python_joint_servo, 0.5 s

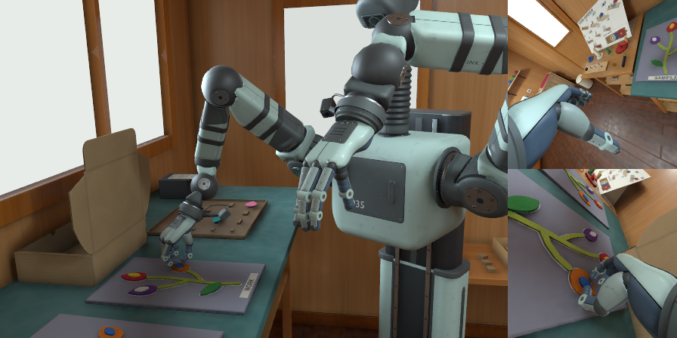R joints 134 10 -55 135 -57 22 -44, 377 -384 15, 2 -1 -100, 100 -5 2, 6, tips 14 25 91, 16 50 92, 5 37 57, -8 35 51. L joints 153 30 59 100 70 -19 -23, 504 165 291, 0 0 -100, -100 0 0, 81, tips 13 10 103, 18 -89 104, 3 -89 105, -11 -90 102. Torso joints 679. Base. Camera 971 526 475, -67 -71 -21, -72 69 -3
right.servo_j([2.338, 0.167, -0.957, 2.351, -0.999, 0.375, -0.771])
right.gripper.move(0.006)
right.move_thumb(0.014, 0.025, 0.091)
right.move_index(0.016, 0.050, 0.092)
right.move_middle(0.005, 0.037, 0.057)
right.move_ring(-0.008, 0.035, 0.051)
left.servo_j([2.674, 0.529, 1.035, 1.749, 1.214, -0.332, -0.396])
left.gripper.move(0.081)
left.move_thumb(0.013, 0.010, 0.103)
left.move_index(0.018, -0.089, 0.104)
left.move_middle(0.003, -0.089, 0.105)
left.move_ring(-0.011, -0.090, 0.102)
torso.move(0.679)
base.move(0.000, 0.000, 0.000)

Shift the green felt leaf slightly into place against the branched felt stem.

right.servo_j([2.389, 0.131, -0.990, 2.366, -0.996, 0.325, -0.752])
right.gripper.move(0.025)
right.move_thumb(0.012, 0.012, 0.091)
right.move_index(0.013, 0.065, 0.091)
right.move_middle(0.005, 0.037, 0.061)
right.move_ring(-0.008, 0.034, 0.054)
left.servo_j([2.674, 0.530, 1.035, 1.750, 1.214, -0.332, -0.396])
base.move(0.000, 0.000, 0.001)
